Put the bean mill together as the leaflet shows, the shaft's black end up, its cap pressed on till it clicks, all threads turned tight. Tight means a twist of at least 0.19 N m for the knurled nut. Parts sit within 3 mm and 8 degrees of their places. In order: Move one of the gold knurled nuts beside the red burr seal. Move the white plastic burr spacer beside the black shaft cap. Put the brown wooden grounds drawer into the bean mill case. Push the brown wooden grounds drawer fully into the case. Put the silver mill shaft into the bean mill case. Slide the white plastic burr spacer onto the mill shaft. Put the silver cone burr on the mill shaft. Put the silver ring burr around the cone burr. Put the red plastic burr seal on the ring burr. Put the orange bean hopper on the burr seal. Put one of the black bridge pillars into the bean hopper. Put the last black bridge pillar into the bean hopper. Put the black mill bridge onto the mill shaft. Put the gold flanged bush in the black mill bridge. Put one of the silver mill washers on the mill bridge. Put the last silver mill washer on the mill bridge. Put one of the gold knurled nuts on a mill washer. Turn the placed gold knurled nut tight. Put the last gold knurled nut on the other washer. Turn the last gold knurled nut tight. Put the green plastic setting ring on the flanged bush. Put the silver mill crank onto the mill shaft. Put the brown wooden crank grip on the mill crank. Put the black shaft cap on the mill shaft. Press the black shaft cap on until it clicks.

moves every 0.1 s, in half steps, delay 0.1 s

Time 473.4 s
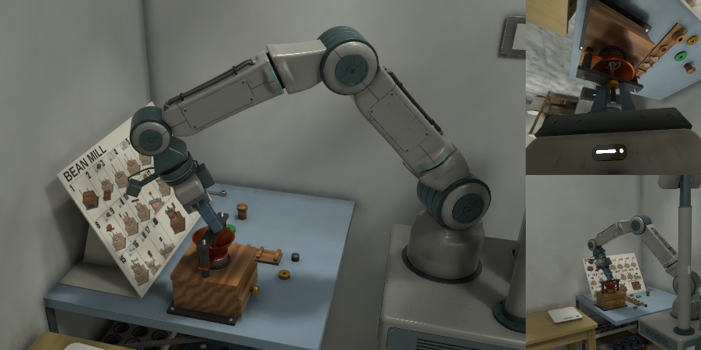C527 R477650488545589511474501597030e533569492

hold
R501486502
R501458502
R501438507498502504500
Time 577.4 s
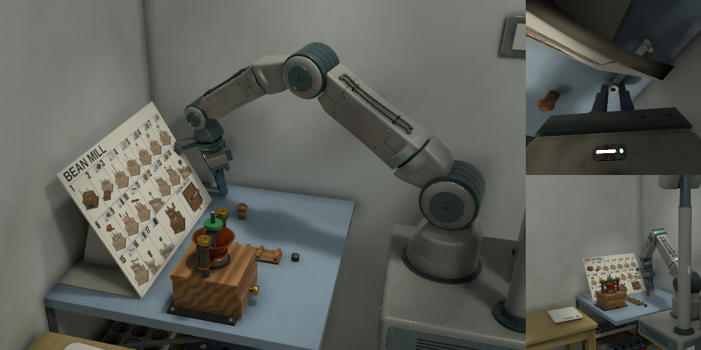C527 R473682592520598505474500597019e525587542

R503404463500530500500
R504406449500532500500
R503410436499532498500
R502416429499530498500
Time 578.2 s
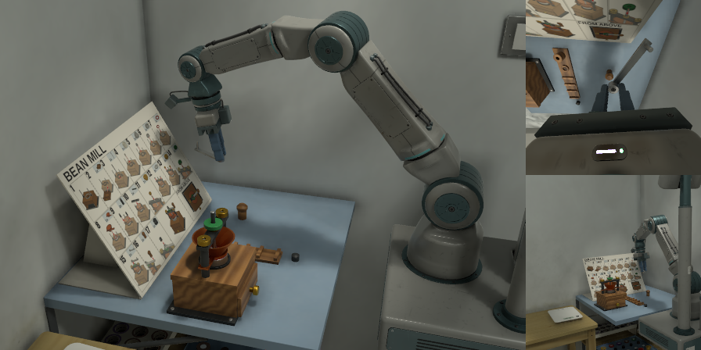C527 R474647562520598496519500598019e536568525

R505442408499528498500
R504446404500528500500
R503450402500528500500
R504454401499530498500
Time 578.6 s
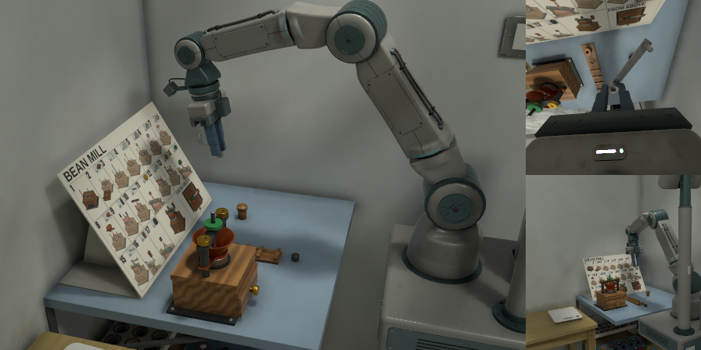C527 R475635541519598492540500592019e543561515

R505458398499530498500
R503464397500530500500
R502468395498532501500
R503476394497534500500
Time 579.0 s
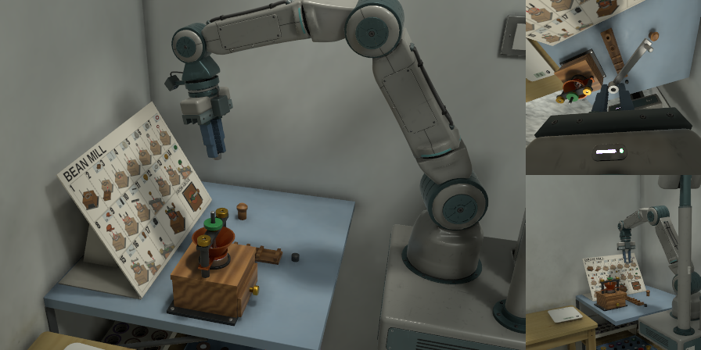C527 R476628519516598487560500580019e550557508

R503484394499536498500
R502492398500536500500
R501502404500536500500
R502516416500538500500
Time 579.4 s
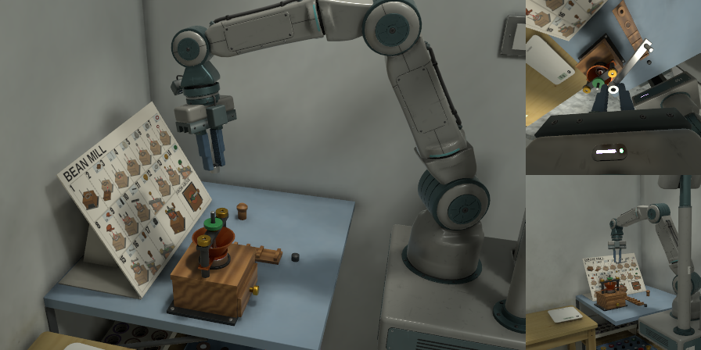C527 R476627500514598484577500564019e554554502

R501532431500538500500
R501542449498534501500e504498478
R499546469498530501500
R500538487500522500500
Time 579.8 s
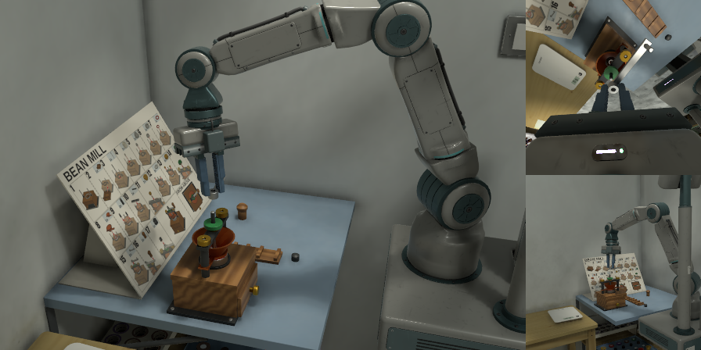C527 R476636488508598481592500540019e556554497

R499518498
hold
R500498500
hold
R500500500503498500500
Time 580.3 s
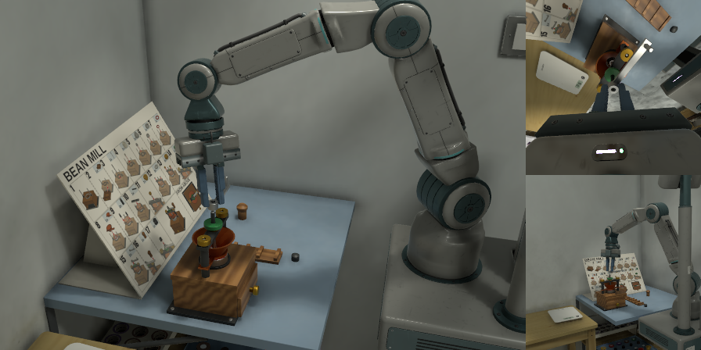C527 R476638488508598480593500538019e555554497

R497502500510498502500
R496502498511498501500
hold
hold
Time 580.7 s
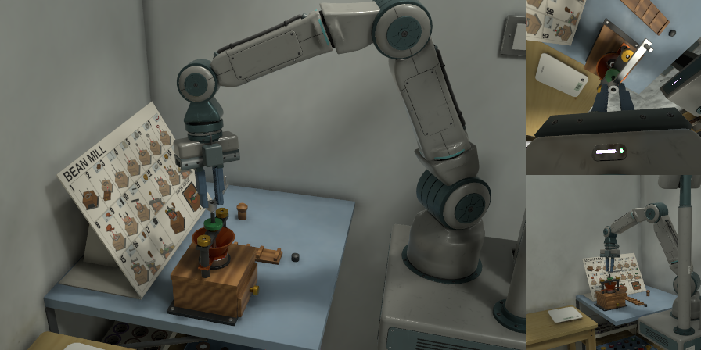C527 R475638487508599486592498539019e555554496

hold
hold
R501502502
R501506502501502502500
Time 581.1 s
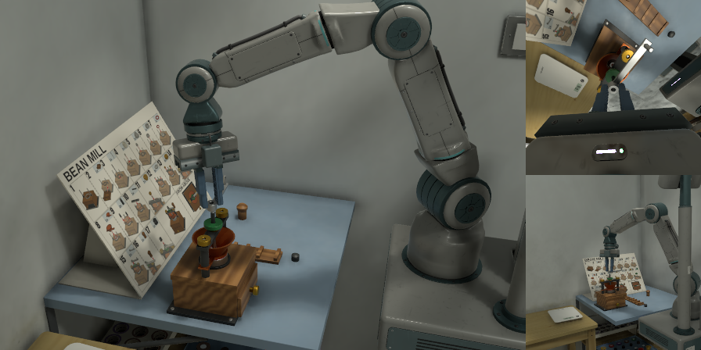C527 R475638487508599486592498539019e555554496

R501508502
R502508499
R500510500
R500510500
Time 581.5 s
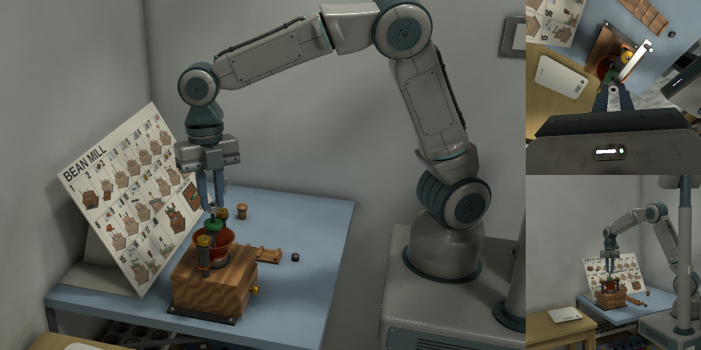C527 R476640488507599487592498538019e555554496

R500510500
R501510502
R501510502
R500510500
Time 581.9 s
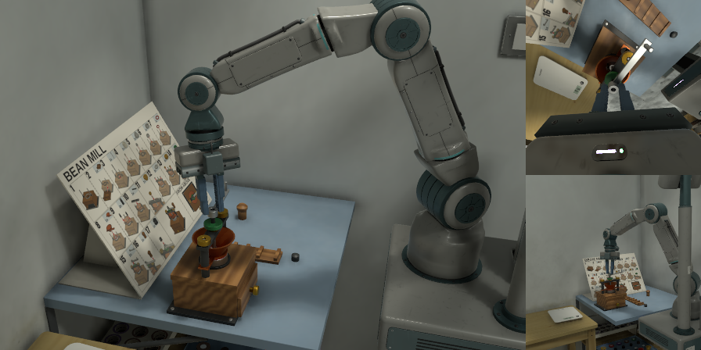C527 R476642488507599487592498538019e554555495

R500510500
R500510500
R500510500
R500510500
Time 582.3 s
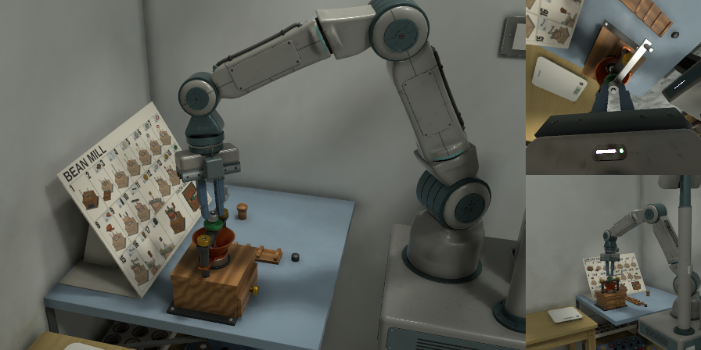C527 R476645488507599487592498538019e554555495

R500508500
hold
hold
hold
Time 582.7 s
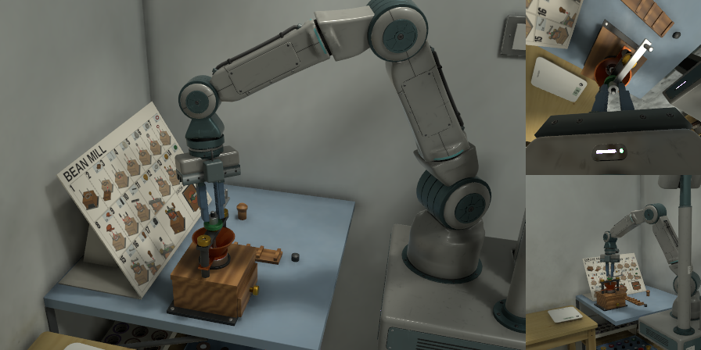C527 R476645488507599487592498538019e553555495

R500502500500500500510
R500502500500500500509
hold
hold
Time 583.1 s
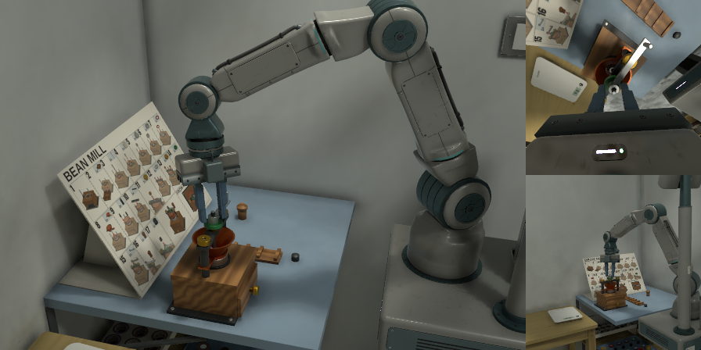C527 R476646488507599487592498538028e553555495

R502484506
R504454520503502500500
R506446547504504502500
R510464579505506503500
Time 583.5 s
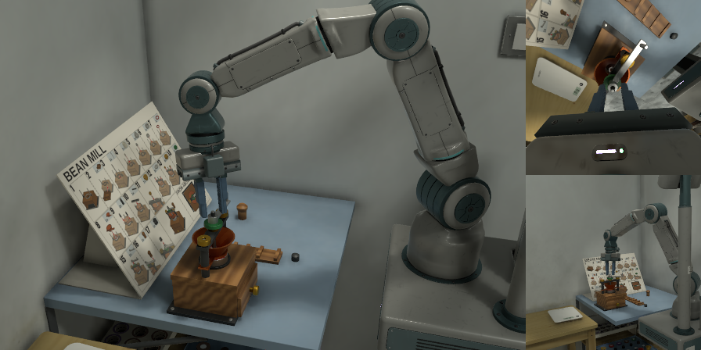C527 R476638492506599488593498537028e556554497

R513494600505506503500
R515516606504504502500
R516534605504504502505
R512546603504504502500
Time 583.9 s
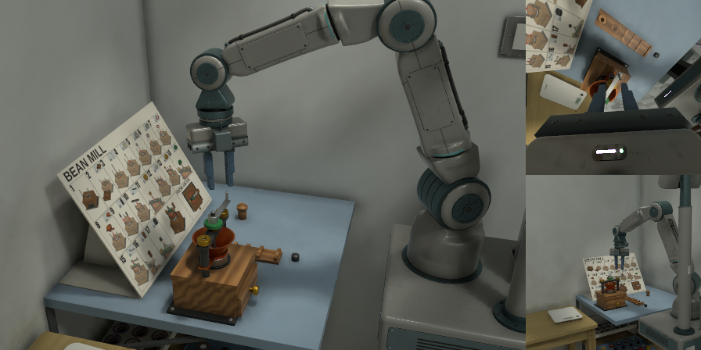C527 R479640511505599491594499534028e558553502

R514550599504502502503
R514554599504502502500
R514558596504504502504
R514562593504504502500
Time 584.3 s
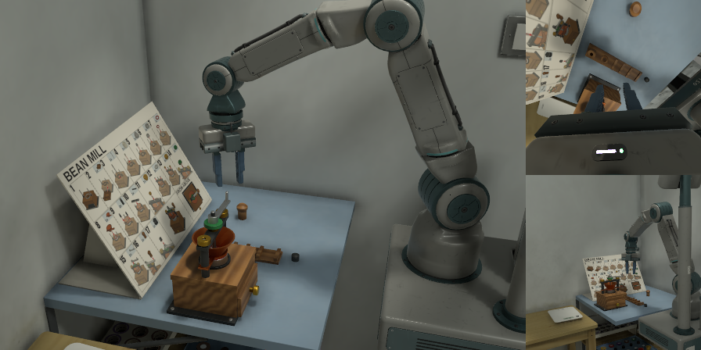C527 R482651533503600493595499532040e553555508

R512564590504504502500
R513566589506504500500
R512570585506504500500
R511572577505504503500
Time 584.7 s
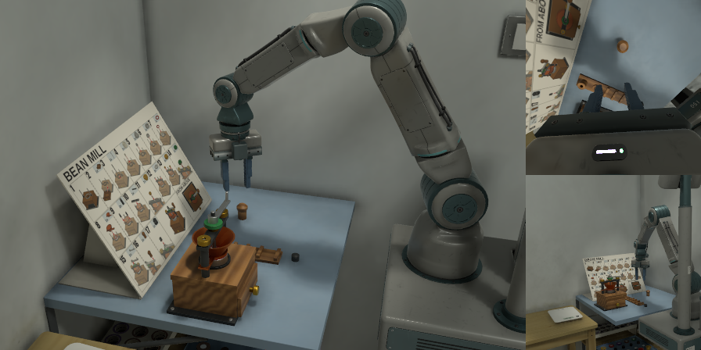C527 R485665552502600496596499529039e545560515

R508566562505504503503
R506554540
R501534520504502502500
R501514507
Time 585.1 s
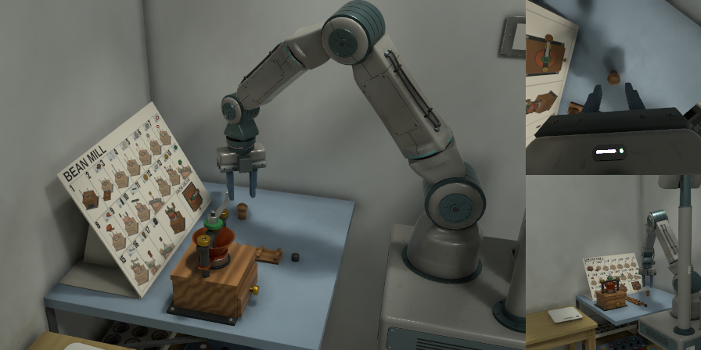C527 R487678564501600499596500527042e539565520

hold
R500500500
hold
hold
hold
